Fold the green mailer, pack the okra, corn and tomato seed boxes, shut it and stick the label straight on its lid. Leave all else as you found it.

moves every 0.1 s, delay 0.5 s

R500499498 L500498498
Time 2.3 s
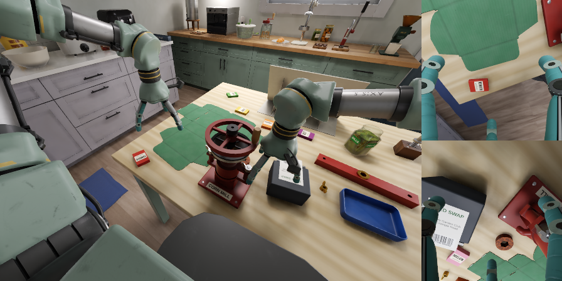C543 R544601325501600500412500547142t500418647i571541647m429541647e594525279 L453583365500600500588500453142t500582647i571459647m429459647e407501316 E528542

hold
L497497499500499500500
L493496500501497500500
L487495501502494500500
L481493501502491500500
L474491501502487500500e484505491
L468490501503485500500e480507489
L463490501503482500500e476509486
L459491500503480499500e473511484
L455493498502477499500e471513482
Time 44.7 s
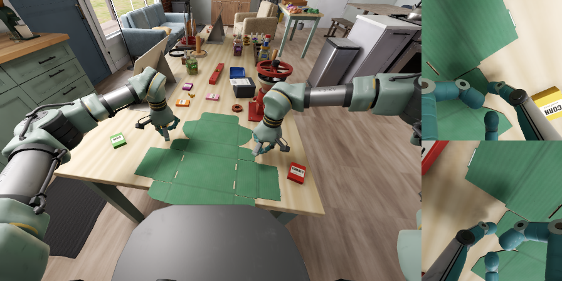C548 R547623346500600500402500519009t500500646i517510608m484510608e602540308 L451622365500600500402500519009t500500646i517491609m484490608e403568314 E500547

Rt500499501 Lt500501501
Rt500498502 Lt500501502
R499505499499500500500 Lt500502502
hold
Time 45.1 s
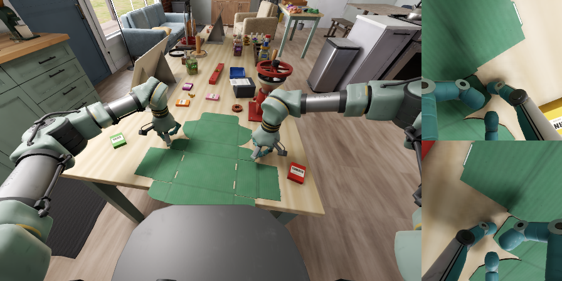C548 R547627347500600500402500519010t500501646i517510608m484510608e601542309 L451627365500600500402500519010t500499646i517491609m484490608e403571313 E500547

Rt500497503 Lt500503502
R499504499
R499502499t500496503 L501502499
R498501499 L502500498t500504503
R495501499 L505500498
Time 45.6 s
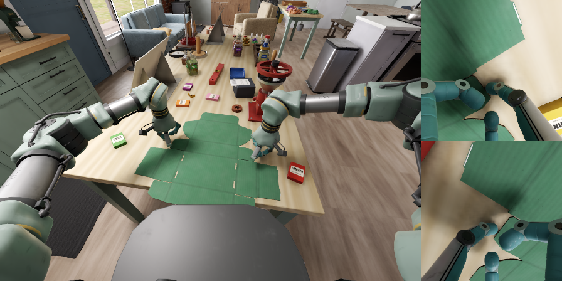C548 R547627347500600501402500519010t500502645i517510608m484510608e601543310 L451627366500600501402500519011t500498646i517491609m484490608e403571314 E500547

R492501500500500501500t500496503 L508500497500500499500
R490501500501500504500t500496502 L510501497499500496500
R490502500502500509500 L510501496498500491500
R493502499503500518500 L506502497496500483500
R498502499504500524500t500499500 L502501497495500476500t500501500
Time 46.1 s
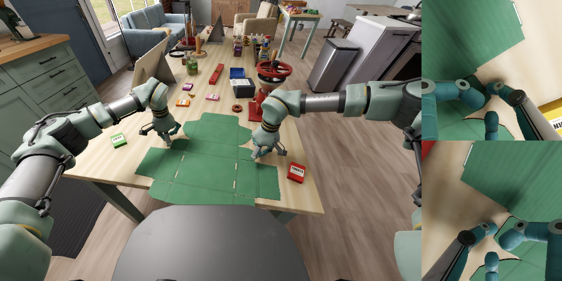C548 R547627347500600500402500519010t500501646i517510608m484510608e601542310 L451627366500600500402500519010t500499646i517491609m484490608e403571314 E500547

R501500498505500527500t500501500 L499500498494500473500
R501497498505500525500 L499498498495500475500t500499499
R500492499504500519500t500503499 L500493498496501481500t500497498
R498489499503500513500t500504498 L501490498498501487500t500495498
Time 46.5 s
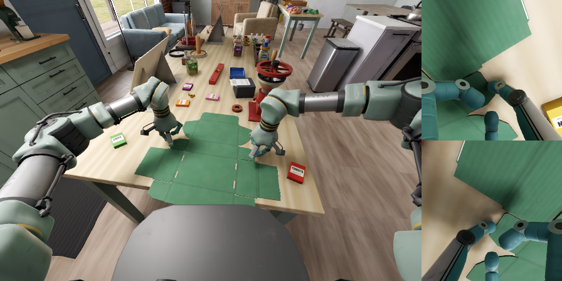C548 R544627347495600502402495519011t500498648i517510608m484510608e603544308 L454626365505600499402505519011t500502648i517491609m484490608e403572313 E500547

L502490498
Rt500507497 Lt500493497
Rt500508496 Lt500491496
Rt500509495 Lt500490495
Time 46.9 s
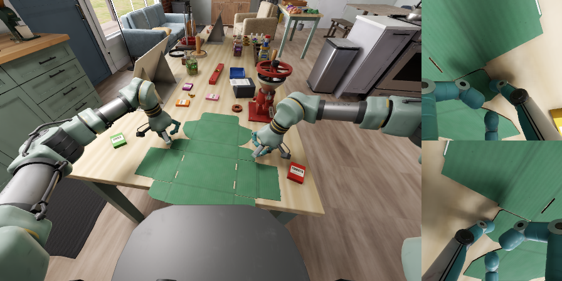C548 R544626347470595506407469518012t500496649i517510608m484510608e615552299 L454626365530595494406530518013t500505649i517491609m484490608e398578309 E500547

Rt500510495 Lt500489494
Rt500511494 Lt500489494
Rt500512494 Lt500488493
Rt500512493 Lt500488493
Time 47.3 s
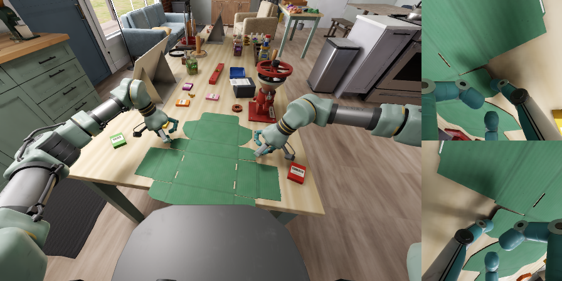C548 R544624347463592508409462518013t500494650i517510608m484510608e617552296 L454624365537593493409538518014t500506650i517491609m484490608e397578308 E500547

Rt500513493 Lt500487493
R496497500500499501500t500513492 L504498497t500487493
R495497503500498501500t500513492 L502498496500499499500t500487492
R493497508500496502500t500514492 L500498494499497498500t500487492
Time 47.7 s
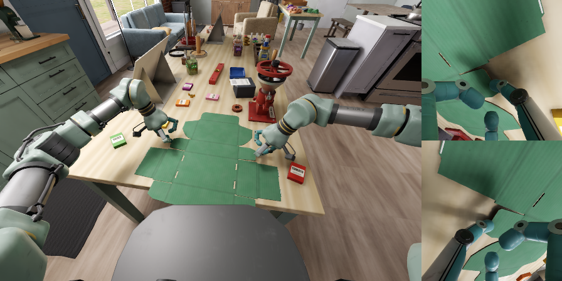C548 R544624347463592508409462518013t500495649i517510608m484510608e617552296 L454624365537593493409538518012t500504649i517491609m484490608e397578308 E500547

R491498515501494502500t500513492 L498499494499495498500t500487492
R490498521501492501500t500513492 L497499496499493498500
R489498528501491501500t500513492 L497499500500492499500t500487493
R490498535501490501500t500514492 L499499504500492499500
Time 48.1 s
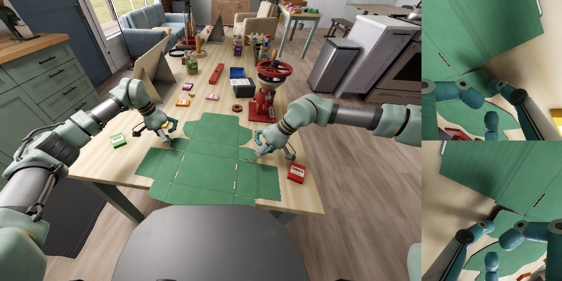C548 R545624347463592507409462518011t500497648i517510608m484510608e617552296 L453624365537593493409538518011t500502648i517491609m484490608e396577308 E500547

R491498540500490501500 L500499509500492499500
R491498543500491501500 L502499513500492499500
R492498542500492502500t500513492 L504500516500493499500t500488492
R492498538501493502500 L506498516500494499500
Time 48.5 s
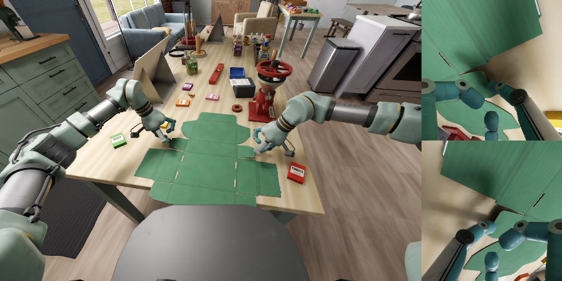C548 R544624352462592505409462513010t500499647i517510608m484510608e614553300 L451623364538592495408538512010t500501647i517491609m484490608e394578306 E500547

R491492526 L508492511
R488484514 L512484506
R481475505 L518476501
R474470500 L525471499t500489493
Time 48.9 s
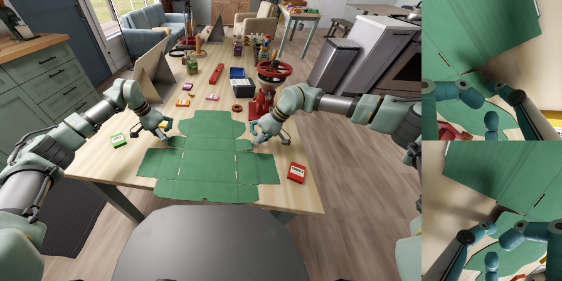C548 R543624364462593501408462504010t500500646i517510608m484510608e604553308 L449623368538593499407538503010t500500647i517491609m484490608e395578307 E500547

R466472498500499501500 L533474498
R461479498t500506496 L538480499
R461487498e476491512 L539487499t500497498
R459492498t500498501 L541492499t500501501
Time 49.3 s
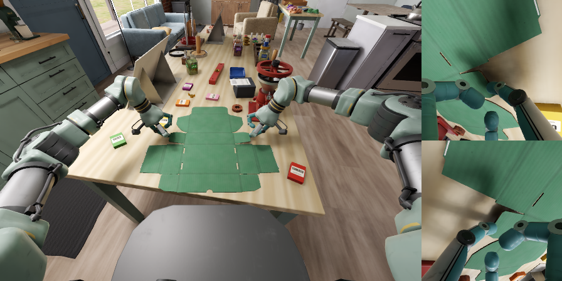C548 R543621372462592500408462500010t500501646i517510608m484510608e599552311 L450621371538593501407538499010t500499646i517491609m484490608e397576308 E500547

R460500498t500490507 L541500498t500510507
R461507497t500488508 L539508498t500512508
R463516498 L537516499t500510506
R467521498 L533522500e528518506
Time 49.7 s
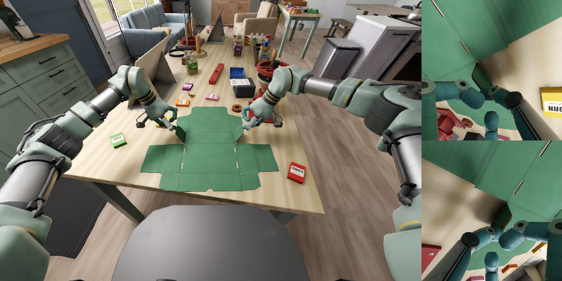C548 R533614372461592500408461499018t500513638i517510608m484510608e594548314 L459613372538592500408539499018t500487638i517491609m484490608e402573312 E500547

R472525499t500498501 L527525499t500502501
R478528498 L522527499
R485527498 L515527499
R491525498 L509525499
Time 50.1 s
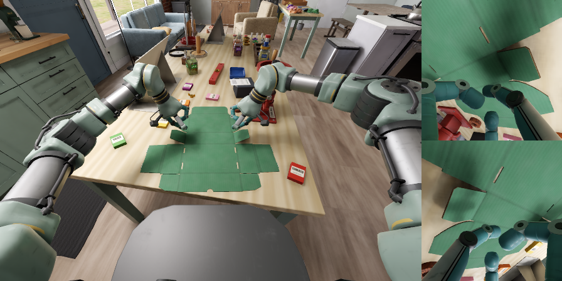C548 R521614372461592500408461499011t500503645i517510608m484510608e586549317 L472614371538592500408538499012t500497645i517491609m484490608e410575315 E500547

R495517499 L505518498
hold
hold
Lt500503502
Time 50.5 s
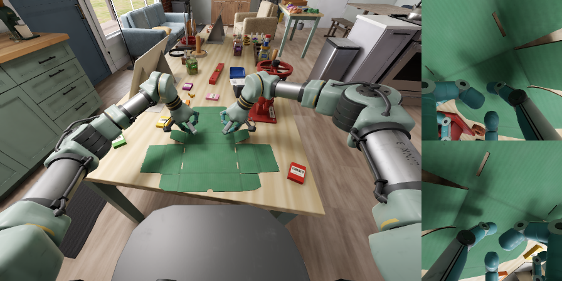C548 R512622372461592499408461499010t500500647i517510608m484510608e580554319 L480622371539592500408539500010t500500646i517491609m484490608e416580316 E500547

Rt500496502 Lt500504503
R500499499 L500498499t500505503
R502481499t500495503 L498481499t500506504
R507461499500500498500t500494503 L494462499500500502500t500507504
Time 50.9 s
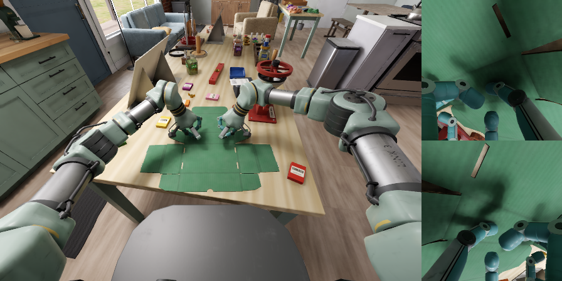C548 R510627372461592500408461499011t500503645i517510608m484510608e579557320 L482627372539592501408539500011t500497645i517491609m484490608e417583316 E500547

R516444498500500495500 L484445498500499505500
R526440495500500492500t500501500 L474440495500500508500t500499499
R537449489500499489500 L462448489500500510500
R547462484500500488500t500502499 L453462483500500511500
R554479477500500488500 L447478476499500512500t500499499
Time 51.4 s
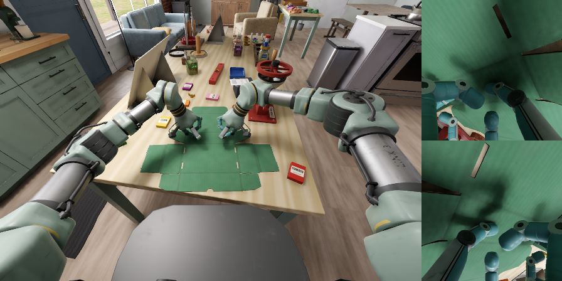C548 R510626372461592500408461499010t500500647i517510608m484510608e580554320 L482625372539592500408539499010t500500647i517491609m484490608e416581316 E500547

R557491472500500488500 L444491471499500512500
R558499468500500488500 L443498467499500513500
R558503466500500487500 L443503466500500513500
R557507466500500487500 L443507465500500513500
